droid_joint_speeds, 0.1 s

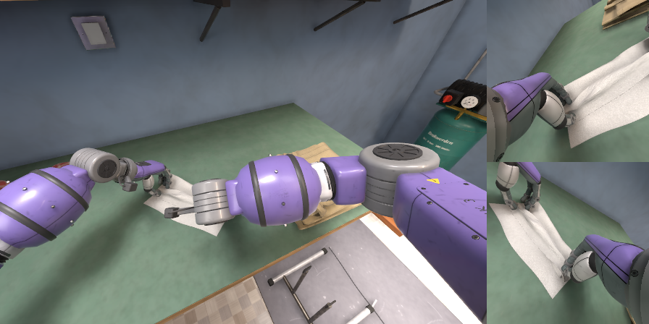R joints 101 17 -100 105 35 -85 100, 484 36 24, -2 1 -100, 100 -8 -3, 0, tips 14 49 121, 21 54 126, 3 54 126, -13 48 122. L joints 71 44 -47 84 61 -54 -4, 601 220 15, 2 -1 -100, -86 50 -2, 23, tips 16 -31 122, 21 -67 124, 4 -73 124, -12 -70 121. Torso joints 410. Base. Head -5 42. Camera 177 -7 497, 74 -6 -67, -9 -100 0

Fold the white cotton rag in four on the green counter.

[0.00, 0.00, 0.00, 0.00, 0.00, 0.00, 0.00, 1.00, 0.000, 0.000, 0.000, 0.000, 0.000, 0.000, 0.000, 0.000, 0.000, 0.000, 0.000, 0.000, 0.00, 0.00, 0.00, 0.00, 0.00, 0.00, 0.00, 0.73, 0.000, 0.000, 0.000, 0.000, 0.000, 0.000, 0.000, 0.000, 0.000, 0.000, 0.019, 0.000, 0.000, 0.000, 0.000, 0.00, 0.00, 0.00]
